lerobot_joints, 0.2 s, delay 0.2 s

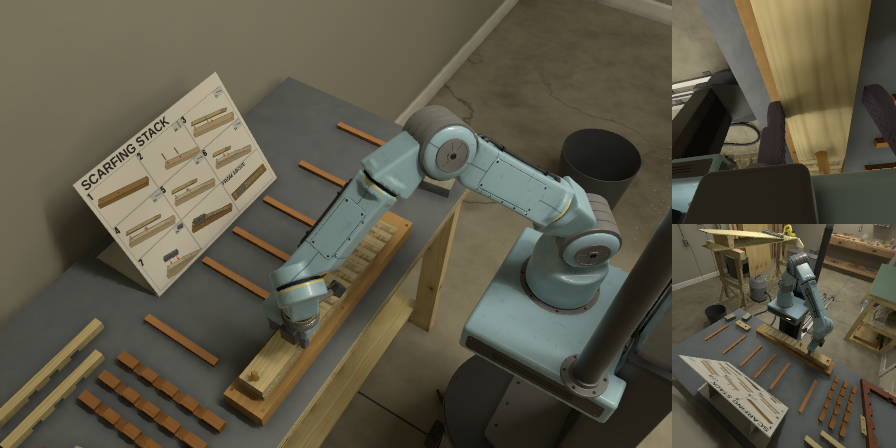R joints -36 46 24 90 -39 57 -36, 416 444 79, 0 0 -100, 100 0 0, 63. Torso joints 530. Base. Camera 27 914 1167, 35 -53 -77, -83 -55 0
{"j1.pos": -35.9, "j2.pos": 46.1, "j3.pos": 24.4, "j4.pos": 90.3, "j5.pos": -38.6, "j6.pos": 56.6, "j7.pos": -35.6, "grip.pos": 87, "t1.pos": 530.3, "forward.pos": 0.0, "left.pos": 0.0, "turn_left.pos": 0.0}

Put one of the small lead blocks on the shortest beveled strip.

{"j1.pos": -36.0, "j2.pos": 45.4, "j3.pos": 24.6, "j4.pos": 90.3, "j5.pos": -38.5, "j6.pos": 57.3, "j7.pos": -35.9, "grip.pos": 93, "t1.pos": 530.4, "forward.pos": 0.0, "left.pos": 0.0, "turn_left.pos": 0.0}
